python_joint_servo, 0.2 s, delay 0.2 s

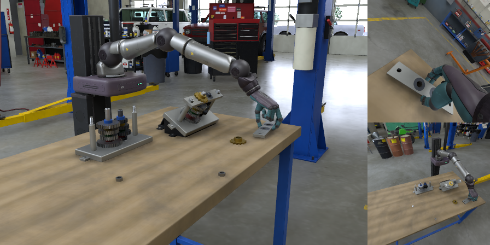R joints 1 77 2 30 5 37 -12, 849 31 880, 0 0 -100, 99 14 -1, 38, tips 15 20 124, 24 73 125, 6 73 125, -10 40 61, -21 39 55. Torso joints 700. Base. Camera 1330 -1232 1256, -55 79 -27, 82 57 0
arm.servo_j([0.010, 1.350, 0.041, 0.516, 0.082, 0.640, -0.203])
arm.gripper.move(0.038)
arm.move_thumb(0.015, 0.020, 0.124)
arm.move_index(0.024, 0.073, 0.125)
arm.move_middle(0.006, 0.073, 0.125)
arm.move_ring(-0.010, 0.040, 0.061)
arm.move_little(-0.021, 0.039, 0.055)
torso.move(0.700)
base.move(0.000, 0.000, 0.000)

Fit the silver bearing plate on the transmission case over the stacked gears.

arm.servo_j([-0.052, 1.033, 0.001, 0.922, 0.072, 0.543, -0.117])
arm.gripper.move(0.024)
arm.move_thumb(0.017, 0.044, 0.117)
arm.move_index(0.023, 0.060, 0.122)
arm.move_middle(0.006, 0.060, 0.121)
arm.move_ring(-0.010, 0.041, 0.057)
arm.move_little(-0.021, 0.040, 0.053)
